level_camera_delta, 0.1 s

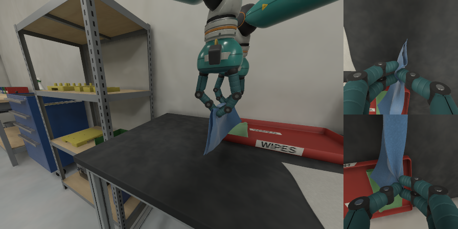R 203 59 436, 0 96 26, -85 -14 51, 0, tips 0 -7 143, 12 5 146, -12 4 145. L 109 62 278, 8 99 9, -88 2 47, 0, tips 0 3 141, 12 -11 145, -12 -11 145. Base. Head 5 15. Camera 234, 0 26 97, 100 0 0

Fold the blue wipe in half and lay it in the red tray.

R503500522508501500500t500516492i500485493m500486493 L503499522503501497500t500486492i500513494m500514494 B500500500
